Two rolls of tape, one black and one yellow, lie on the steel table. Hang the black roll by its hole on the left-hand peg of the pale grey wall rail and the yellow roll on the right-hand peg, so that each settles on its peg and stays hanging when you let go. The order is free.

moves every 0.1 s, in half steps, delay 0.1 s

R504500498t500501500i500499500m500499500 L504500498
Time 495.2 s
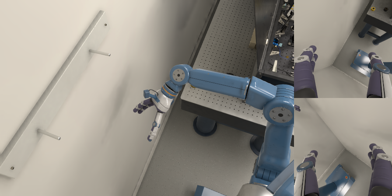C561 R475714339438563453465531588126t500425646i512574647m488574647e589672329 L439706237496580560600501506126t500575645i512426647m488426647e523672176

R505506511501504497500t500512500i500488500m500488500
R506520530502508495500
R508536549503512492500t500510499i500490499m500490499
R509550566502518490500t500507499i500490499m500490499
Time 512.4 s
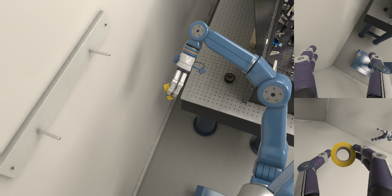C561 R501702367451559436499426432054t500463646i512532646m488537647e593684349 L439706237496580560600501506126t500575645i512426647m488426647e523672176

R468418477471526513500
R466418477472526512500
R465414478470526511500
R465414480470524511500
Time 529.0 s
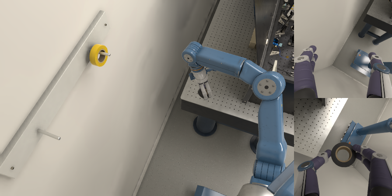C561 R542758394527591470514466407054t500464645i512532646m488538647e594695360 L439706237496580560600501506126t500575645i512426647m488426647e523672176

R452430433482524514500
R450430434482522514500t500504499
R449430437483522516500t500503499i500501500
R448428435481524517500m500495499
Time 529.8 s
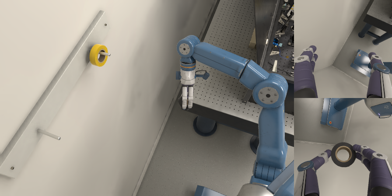C561 R515726365492582444493443418054t500463646i512532646m488538647e589683347 L439706237496580560600501506126t500575645i512426647m488426647e523672176

R448426439482522514500t500505499
R448426439482522514500
R449426441480522515500t500503500i500501500m500494499
R447424442480522515500
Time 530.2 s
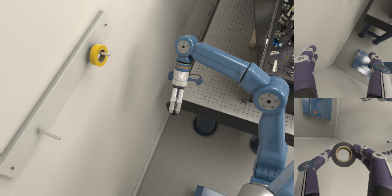C561 R502710352476573437487433427053t500464645i512531646m488538647e586678340 L439706237496580560600501506126t500575645i512426647m488426647e523672176

R447424442480522515500t500502500m500495499
R447424442480520515500
R447424442480520515500t500504499
R447424442480522515500t500505499m500495500
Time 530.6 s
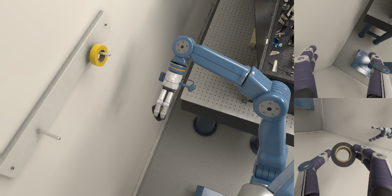C561 R491696342461563433485423438054t500463646i512532646m488537647e584675334 L439706237496580560600501506126t500575645i512426647m488426647e523672176

R450424443480522515500i500499500
R450424443480522515500
R449422441480522515500m500494499
R450424443479520513500
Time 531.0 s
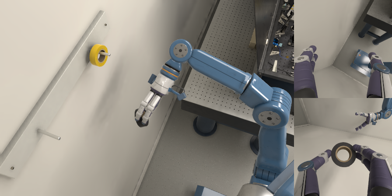C561 R478679330445549432484414451054t500464645i512532646m488538647e582672326 L439706237496580560600501506126t500575645i512426647m488426647e523672176

R447424442479520513500
R447424442478522516500
R451424441478524516500t500504500i500501500
R453424440478524516500m500495500
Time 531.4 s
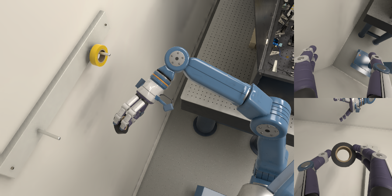C561 R463660316429531437487406469054t500464646i512531646m488537647e577669314 L439706237496580560600501506126t500575645i512426647m488426647e523672176

R453424440479524518500t500503500
R453426440477524518500
R456434443479524518500
R462440447480522515500
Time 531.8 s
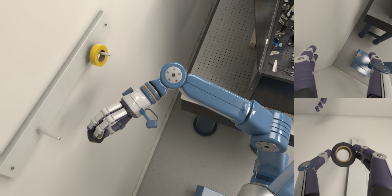C561 R453646305417515446493402483054t500463646i512532646m488537647e574668306 L439706237496580560600501506126t500575645i512426647m488426647e523672176

R472452455484518513500
R484468468487514510500
R494480481492508508500
R501490491495504504500
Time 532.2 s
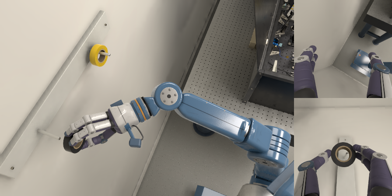C561 R444635296410502457500400496054t500463646i512532646m488537647e572669296 L439706237496580560600501506126t500575645i512426647m488426647e523672176

R505498496
R506500498
hold
hold
hold
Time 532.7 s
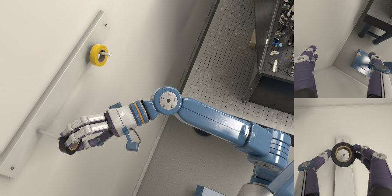C561 R444633295409499458502400498054t500463646i512532646m488537647e571669295 L439706237496580560600501506126t500575645i512426647m488426647e523672176

hold
R506502499
R506502499
hold
R508500499
hold
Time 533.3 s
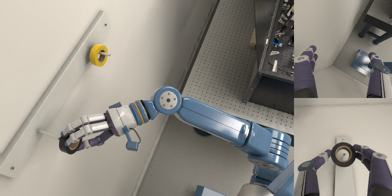C561 R444633296409499458502400498054t500463646i512532646m488537647e571669295 L439706237496580560600501506126t500575645i512426647m488426647e523672176

R507500497
R500498496
R488496492
R473498498
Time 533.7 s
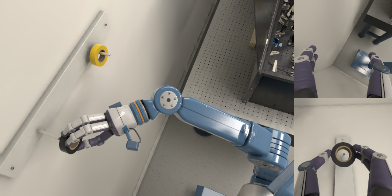C561 R443633296409499458502400498054t500463646i512532646m488537647e569670296 L439706237496580560600501506126t500575645i512426647m488426647e523672176

R464504507
R461512515
R464518518
R473520514
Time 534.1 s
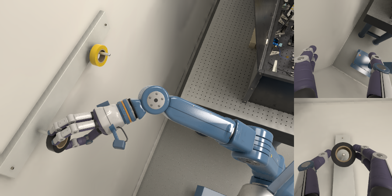C561 R435633297409500458501400498054t500463646i512532646m488537647e560673300 L439706237496580560600501506126t500575645i512426647m488426647e523672176

R486522508
R496520502
R506514498
R511510495
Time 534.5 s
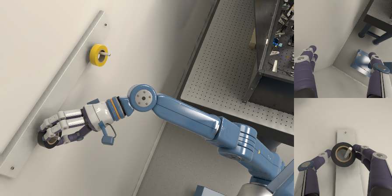C561 R428636300409499458502400498054t500463646i512532646m488537647e553677304 L439706237496580560600501506126t500575645i512426647m488426647e523672176

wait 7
Rt500502500m500497500
Rt500501500m500499500
Rt500498500i500502500m500502500
Rt500496500i500505500m500504500
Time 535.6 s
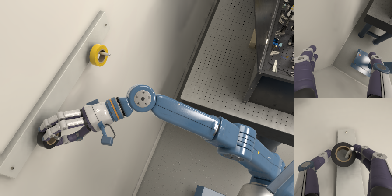C561 R428637300409499458502400498055t500463646i512532646m488538647e553677303 L439706237496580560600501506126t500575645i512426647m488426647e523672176

Rt500489500i500513501m500511500
Rt500477499i500524501m500521500
Rt500482499i500521500m500516499
hold
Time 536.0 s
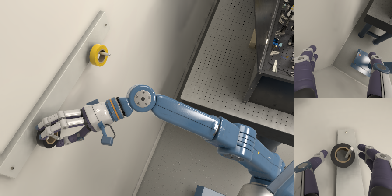C561 R428637300409499458502400498088t500446646i512549648m488553648e553677303 L439706237496580560600501506126t500575645i512426647m488426647e523672176

hold
Rm500501500
hold
hold
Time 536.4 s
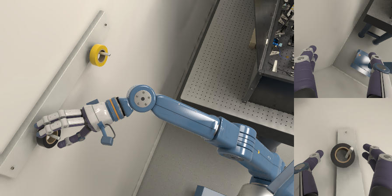C561 R428637300409499458502400498100t500441645i512558647m488558646e553677303 L439706237496580560600501506126t500575645i512426647m488426647e523672176

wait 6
R523506499
R542504506
R560500518
R576496531
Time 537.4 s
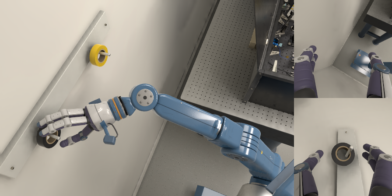C561 R430637301409499458502400498100t500440645i512558647m488558647e557675303 L439706237496580560600500506126t500575645i512426647m488426647e523672176

R580492540500498500500
R573490545
R560490544501498497500
R545492533
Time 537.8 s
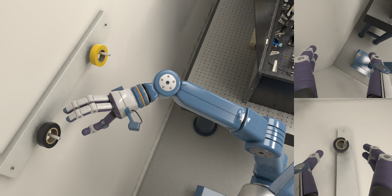C561 R446635310409498458503400498100t500440645i512558647m488558647e572669304 L439706237496580560600501506126t500575645i512426647m488426647e523672176

R531494522
R521496508
R512498502
hold
